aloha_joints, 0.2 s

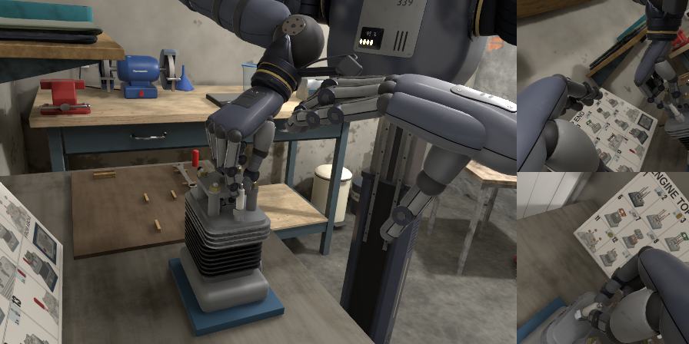R joints 94 16 -109 106 48 -78 105, 528 9 1069, 6 1 -100, 100 -6 6, 0, tips 15 37 124, 16 56 125, 7 45 63, -10 43 56, -22 41 51. L joints 52 36 -27 64 120 -87 -74, 594 196 1166, 3 -65 -76, -4 76 -65, 96, tips 15 12 123, 21 -106 124, 4 -107 125, -13 -107 121, -28 -103 103. Torso joints 838. Base. Camera 895 335 1286, -72 -58 -36, -65 76 7
[0.899, 0.622, -0.468, 1.113, 2.100, -1.513, -1.293, 1.00, 0.015, 0.012, 0.123, 0.021, -0.106, 0.124, 0.004, -0.107, 0.125, -0.013, -0.107, 0.121, -0.028, -0.103, 0.103, 1.641, 0.274, -1.898, 1.856, 0.831, -1.365, 1.833, 0.00, 0.015, 0.037, 0.124, 0.016, 0.056, 0.125, 0.007, 0.045, 0.063, -0.010, 0.043, 0.056, -0.022, 0.041, 0.051, 0.838, 0.000, 0.000, 0.000]

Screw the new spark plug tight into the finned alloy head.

[0.898, 0.621, -0.469, 1.112, 2.099, -1.512, -1.295, 1.00, 0.016, 0.012, 0.123, 0.021, -0.106, 0.124, 0.004, -0.106, 0.125, -0.013, -0.107, 0.122, -0.028, -0.105, 0.103, 1.586, 0.130, -1.835, 1.703, 0.944, -1.680, 2.129, 0.00, 0.019, 0.053, 0.118, 0.018, 0.041, 0.118, 0.007, 0.045, 0.063, -0.010, 0.042, 0.056, -0.021, 0.041, 0.051, 0.839, 0.000, 0.000, 0.000]
